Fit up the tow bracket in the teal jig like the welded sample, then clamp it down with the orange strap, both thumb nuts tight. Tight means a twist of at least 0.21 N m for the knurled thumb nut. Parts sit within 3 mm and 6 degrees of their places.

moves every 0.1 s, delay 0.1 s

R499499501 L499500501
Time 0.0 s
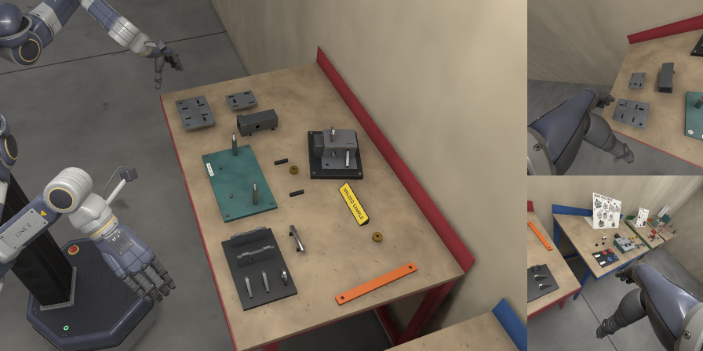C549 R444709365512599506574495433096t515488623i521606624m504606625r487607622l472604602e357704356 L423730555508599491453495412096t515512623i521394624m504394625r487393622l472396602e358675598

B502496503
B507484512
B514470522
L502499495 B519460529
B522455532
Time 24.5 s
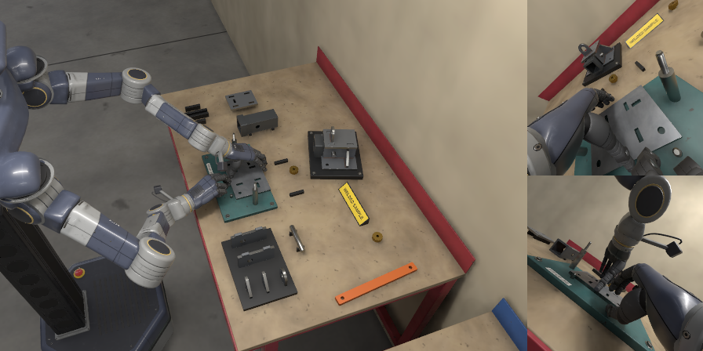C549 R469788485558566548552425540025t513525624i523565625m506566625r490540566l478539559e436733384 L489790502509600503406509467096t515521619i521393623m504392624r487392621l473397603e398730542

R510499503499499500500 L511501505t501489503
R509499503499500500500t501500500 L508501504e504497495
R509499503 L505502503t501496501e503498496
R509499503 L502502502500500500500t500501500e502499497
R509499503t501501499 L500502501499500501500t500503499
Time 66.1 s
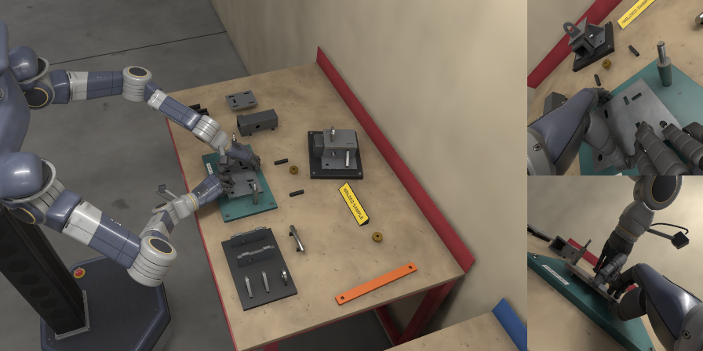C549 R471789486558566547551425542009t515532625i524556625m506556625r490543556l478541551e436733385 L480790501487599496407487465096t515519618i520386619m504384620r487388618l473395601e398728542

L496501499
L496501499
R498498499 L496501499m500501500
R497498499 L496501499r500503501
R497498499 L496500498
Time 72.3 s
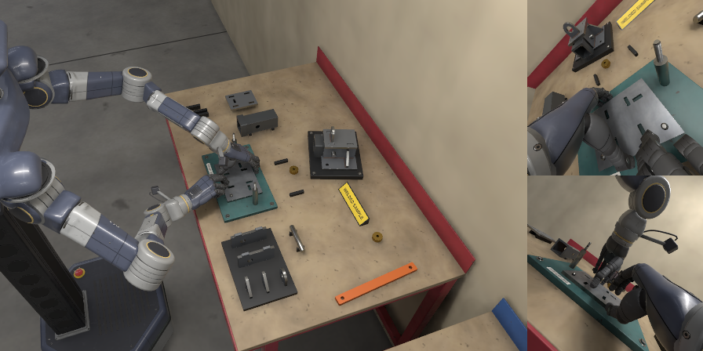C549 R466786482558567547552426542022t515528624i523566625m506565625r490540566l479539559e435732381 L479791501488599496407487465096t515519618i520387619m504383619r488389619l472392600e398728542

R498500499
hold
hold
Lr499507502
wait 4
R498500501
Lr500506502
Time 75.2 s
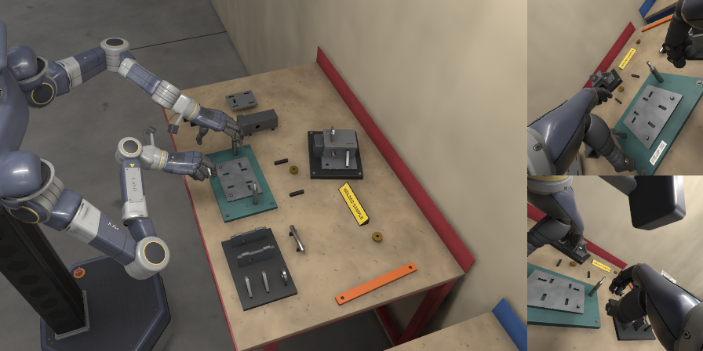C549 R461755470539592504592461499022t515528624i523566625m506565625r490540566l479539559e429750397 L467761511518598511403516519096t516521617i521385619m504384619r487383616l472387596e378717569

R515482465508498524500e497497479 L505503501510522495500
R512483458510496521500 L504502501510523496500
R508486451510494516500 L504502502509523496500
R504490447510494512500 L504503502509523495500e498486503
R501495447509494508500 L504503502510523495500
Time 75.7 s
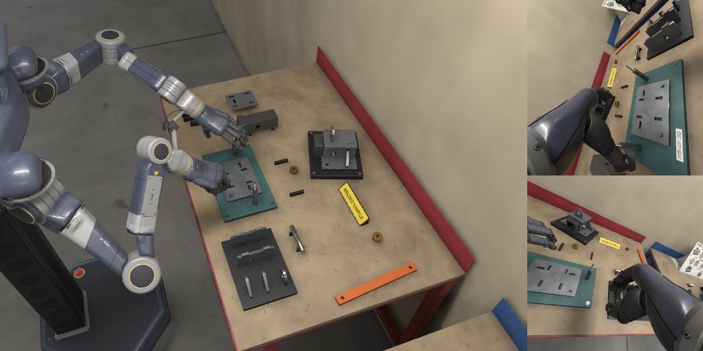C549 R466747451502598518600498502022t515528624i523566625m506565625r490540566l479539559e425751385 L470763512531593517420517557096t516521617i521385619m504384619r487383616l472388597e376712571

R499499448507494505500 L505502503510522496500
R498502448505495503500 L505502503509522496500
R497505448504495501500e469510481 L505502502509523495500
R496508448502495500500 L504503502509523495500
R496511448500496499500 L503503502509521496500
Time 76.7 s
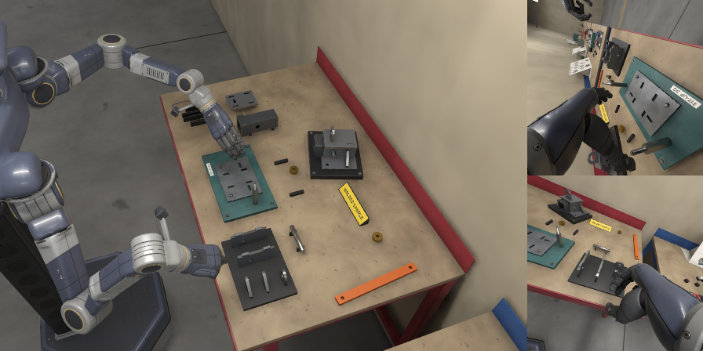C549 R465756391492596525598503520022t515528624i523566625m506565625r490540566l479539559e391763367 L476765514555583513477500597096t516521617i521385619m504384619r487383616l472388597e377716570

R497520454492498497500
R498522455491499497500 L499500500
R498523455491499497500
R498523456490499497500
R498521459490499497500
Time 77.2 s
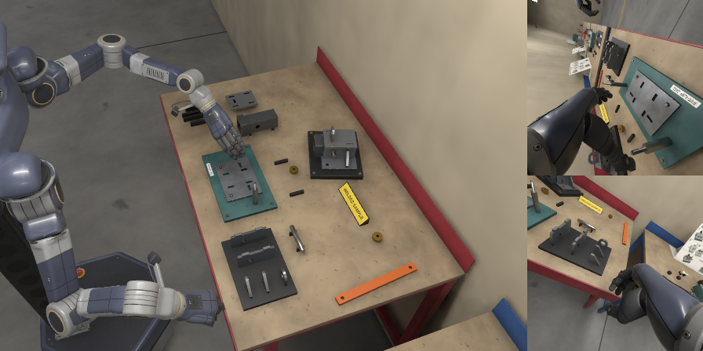C549 R465768366496599512597502522022t515528624i523566625m506565625r490540566l479539559e384764367 L476765514555583513477500597096t516521617i521385619m504384619r487383616l472388597e377716570

R498516470493500497500
R498511481495500498500e493500499
R499505491
hold
hold
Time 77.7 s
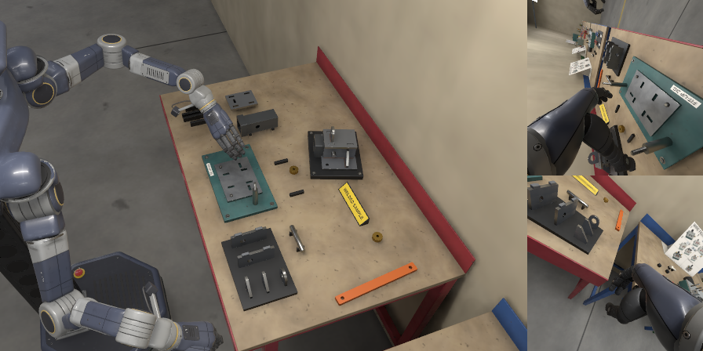C549 R465776351499600500597501523022t515528624i523566625m506565625r490540566l479539559e380765367 L476765514555583513477500597096t516521617i521385619m504384619r487383616l472388597e377716570

hold
hold
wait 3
B503502502
B512510507
B524520513
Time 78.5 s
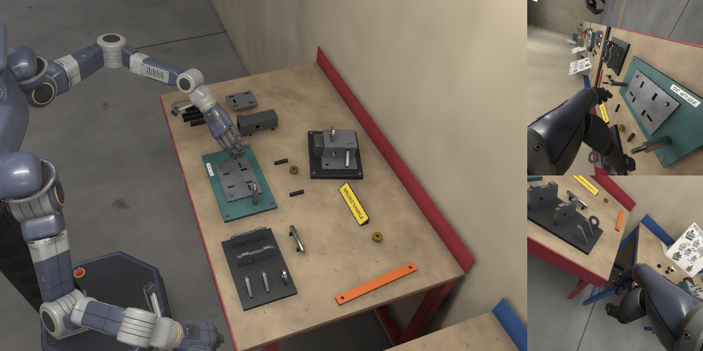C549 R466776352500600500597500523022t515528624i523566625m506565625r490540566l479539559e381765367 L476765515555583513476500597096t516521617i521385619m504384619r487383616l472388597e377716570

B534528518
R502498507 B539533522
B541534523
B538531521
B530525517
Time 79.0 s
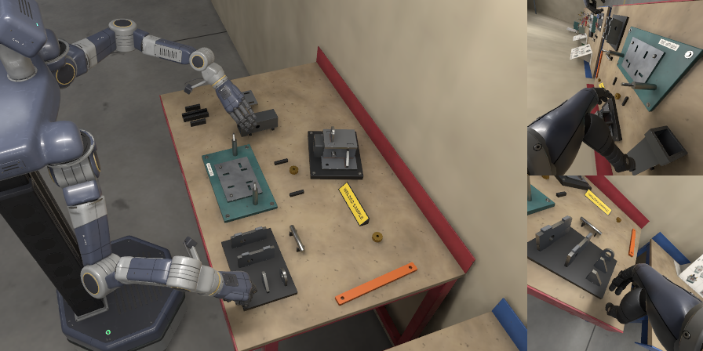C549 R487776387499600500595501531022t515528624i523566625m506565625r490540566l479539559e399765391 L485766550553583517469501595096t516521617i521385619m504384619r487383616l472388597e380716594

B520516511
B508507504
hold
hold
hold
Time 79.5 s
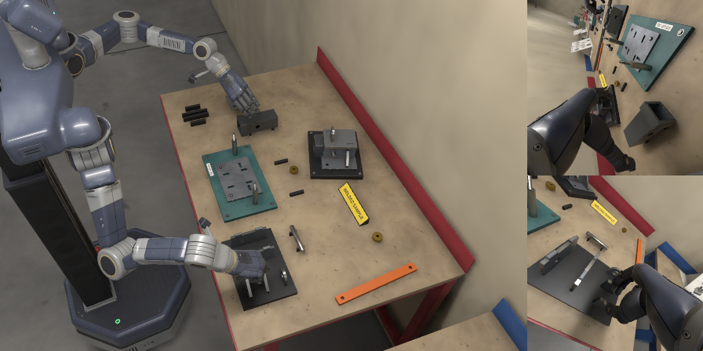C549 R492775398500600500594500533022t515528624i523566625m506565625r490540566l479539559e406765404 L486765561553583519467500594096t516521617i521385619m504384619r487383616l472388597e381716606

hold
hold
hold
hold
hold
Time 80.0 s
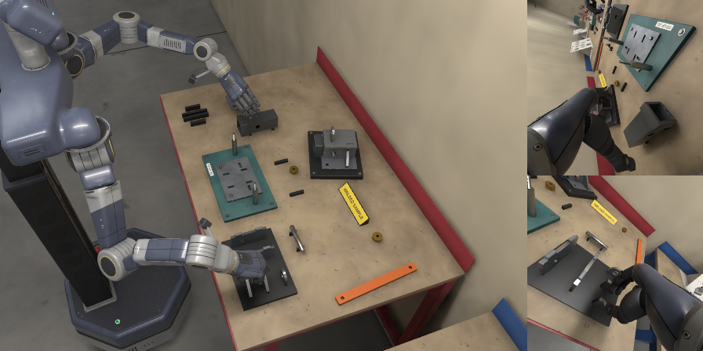C549 R492776398499600500594501533022t515528624i523566625m506565625r490540566l479539559e407765404 L486765561553583519467500594096t516521617i521385619m504384619r487383616l472388597e381716605

hold
hold
Lt500500501i500501501m500500501r500502501
Lt500497503i501504503m501503502r499519503l500507504
Lt500493504i502508505m502506504r500558492l502535510
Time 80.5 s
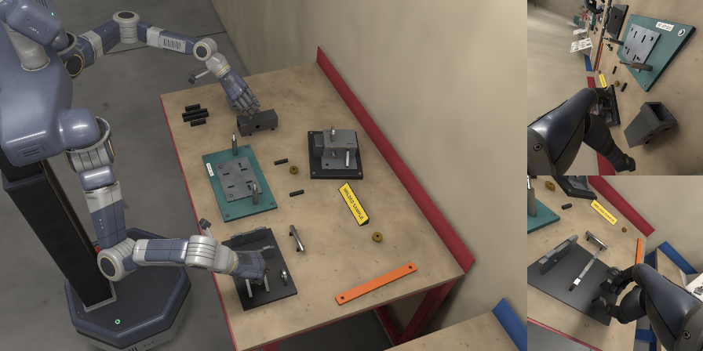C549 R492776398499600500594501533022t515528624i523566625m506565625r490540566l479539559e407765404 L486765561553583519467500594096t515522618i521385619m504384620r487385617l472388597e381716605

Lt500491505i502509505m502508505r502571462l506566491
Li502506503m502507504r503552449l506563461
Li501503501m501504502r502519460l502534455
Ll501507473
Lr501500495l501500493
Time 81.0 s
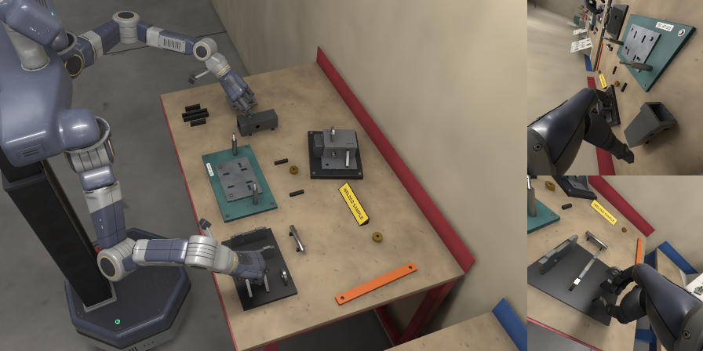C549 R492776398499600500594501533022t515528624i523566625m506565625r490540566l479539559e407765404 L486765561553583519467500594096t515512623i524395624m506393625r490460569l478462566e381716605

Lr500500498l501500498
Lr500500499l501500498
hold
Ll501500498
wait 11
R498505500t500499500i500501500m500501500
R497511500t501504500i500498500m500498500r500500499e499506510
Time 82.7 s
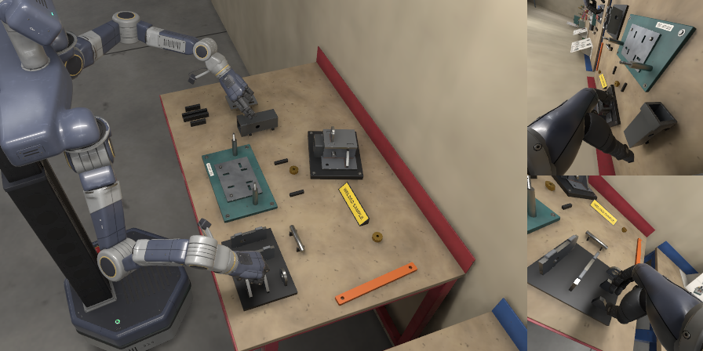C549 R492776398500600500594500533022t515528624i523566625m506565625r490540566l479539559e407765404 L486765561553583519467500594096t516512623i524394624m506393625r490460566l479461560e381716605

R497517499t500502500r499500500e499510516
R497522499499499499500t500504500m500499500r500500499
R497522500t501509498i500495499m500496499r500500498l500500498
R498519500500500500500t500501500i500499500m500499500r501500500l500499500e498506512
R499514500t500506498i500497499m500496499r500500499l500500499e501505511
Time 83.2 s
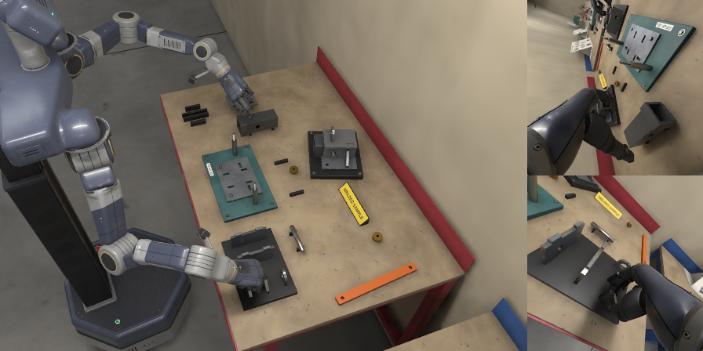C549 R491787398500600499594500534012t516535623i523562625m506562624r490540565l479539558e404769411 L486765561553583519467500594096t516512623i524394624m506393625r490460566l479461560e381716605

R499509500t499495501i500502501m500501501r500500501l500500501e502504508
hold
Rr500500501
Rt500498501
Rt500504501i500494500m500495500
hold
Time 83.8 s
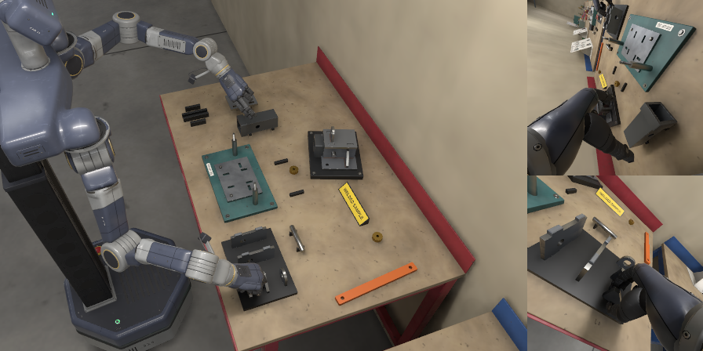C549 R491790397500600500594500534017t515531624i523563626m506563625r490540566l479539559e405771414 L486765561553583519467500594096t516512623i524394624m506393625r490460566l479461560e381716605

Rt500506500i500494500m500495500
Rt500506500i500494500m500495500
Rt500506500i500494500m500495500
Rt500502499i500498499m500499499
Rt501508497i499496498m500497498r500500499
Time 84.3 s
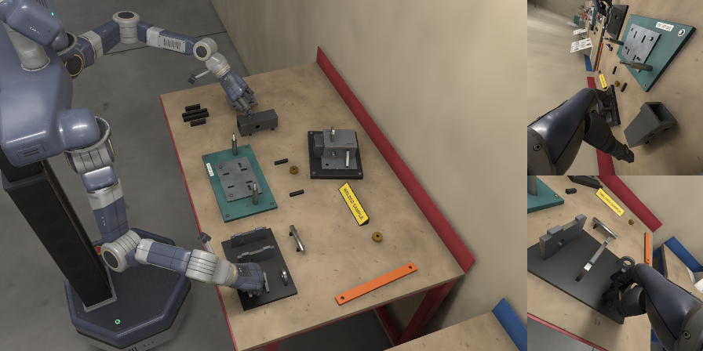C549 R491790397500600500594500534005t515536625i524556627m506556626r490540566l479539559e405771414 L486765561553583519467500594096t516512623i524394624m506393625r490460566l479461560e381716605

Rt502515494i498493497m500495497r500500497l501500497
Rt502519493i498491496m500492496
Rt502517493r500500497
Rt502517494i498490496m499491496r500500497l501500498
Rl501500498
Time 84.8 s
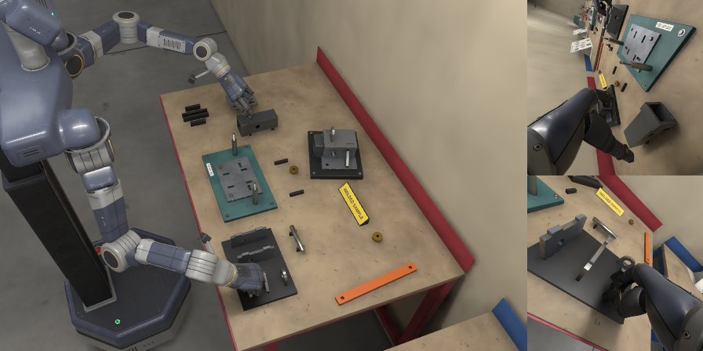C549 R491790397500600500594500534003t515538624i524556625m507556625r490540563l479539557e405771414 L486765561553583519467500594096t516512623i524394624m506393625r490460566l479461560e381716605

Rr500500497l500500498
Rr500500497l500500498
hold
Rr500501498l500501498
R499497500
R499494500
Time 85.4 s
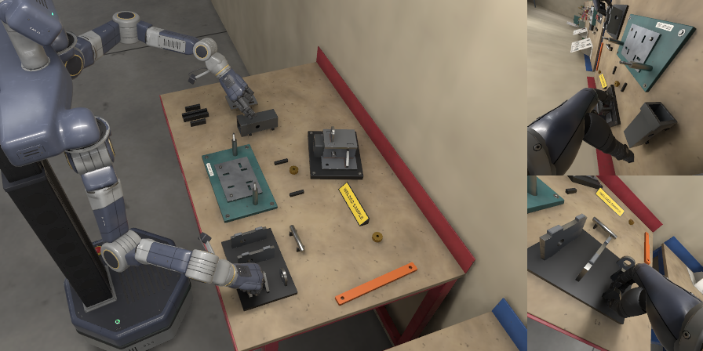C549 R491790397500600500594500534003t515538624i524555625m506556625r491540558l479539553e405771414 L486765561553583519467500594096t516512623i524394624m506393625r490460566l479461560e381716605

R498486500r499501499l500501499
R498474500
R497464502
R496459506r500501499l500501499
R494464514
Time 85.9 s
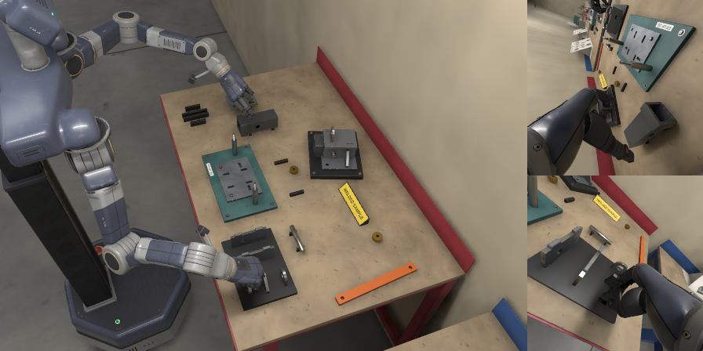C549 R491780398500600500594500534003t515538624i524555625m506556625r490541557l478541551e407769411 L486765561553583519467500594096t516512623i524394624m506393625r490460566l479461560e381716605

R492477528
R491489540
R490496547
R490498549e494509517
R489499550e494508516
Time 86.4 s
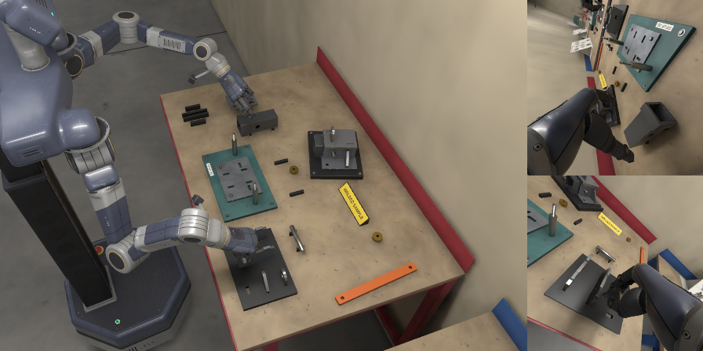C549 R487769415500600499594500534003t515538624i524555625m506556625r490542556l478542551e409770414 L486765561553583519467500594096t516512623i524394624m506393625r490460566l479461560e381716605

R489499549
R490499549
R490500549
R489502549501501500500
R488505549
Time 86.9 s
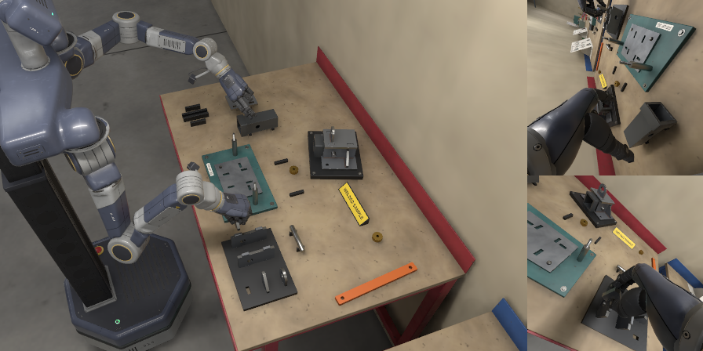C549 R481769445500600500594500534003t515538624i524555625m506556625r490542556l478542551e406775426 L486765561553583519467500594096t516512623i524394624m506393625r490460566l479461560e381716605

R487508549
R487510548e493504513
R488510547e497502509
R496511544e507500503
R508511540
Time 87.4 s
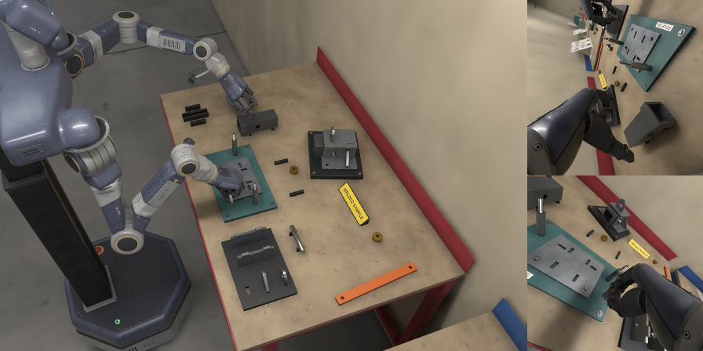C549 R475775472500600500594500533003t515538624i524555625m506556625r490542556l478542551e404776432 L486765561553583519467500594096t516512623i524394624m506393625r490460566l479461560e381716605

R520511534
R528512527
R528512519
R521511510
R513509503
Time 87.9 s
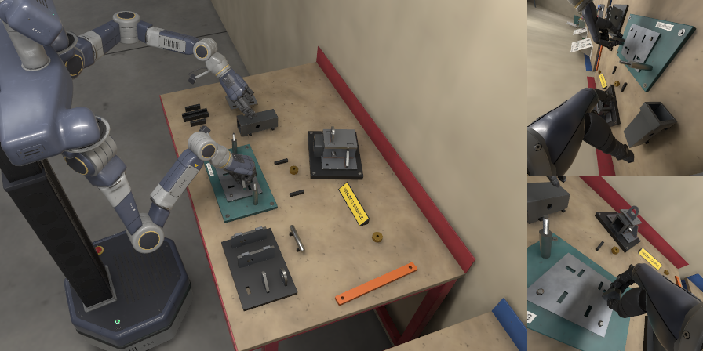C549 R487782488499600500594501533003t515538624i524555625m506556625r490542556l478542551e418773430 L486765561553583519467500594096t516512623i524394624m506393625r490460566l479461560e381716605

R507507500
R503504499
hold
hold
hold
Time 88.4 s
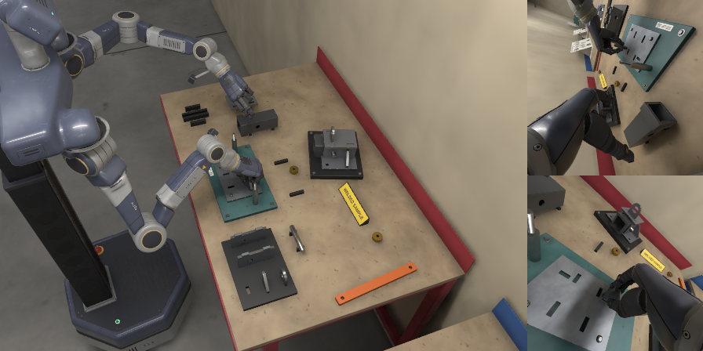C549 R490785489500600500594500533003t515538624i524555625m506556625r490542556l478542551e418773430 L486765561553583519467500594096t516512623i524394624m506393625r490460566l479461560e381716605

hold
hold
R499499498
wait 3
R499499500499500500500
hold
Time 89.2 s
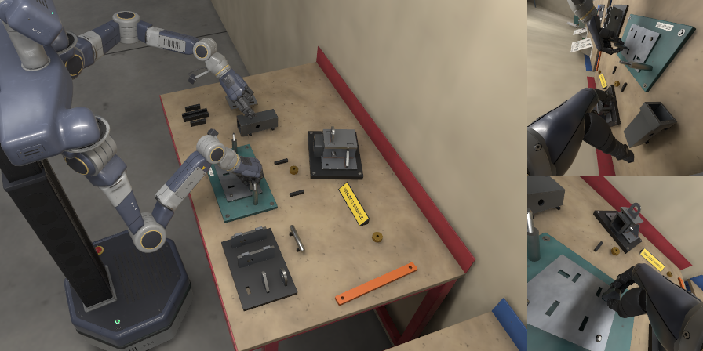C549 R490785488500600500594500533003t515538624i524555625m506556625r490542556l478542551e418773430 L486765561553583519467500594096t516512623i524394624m506393625r490460566l479461560e381716605

hold
hold
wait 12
R499500499501500499500
R499501500
R499500500500499499500
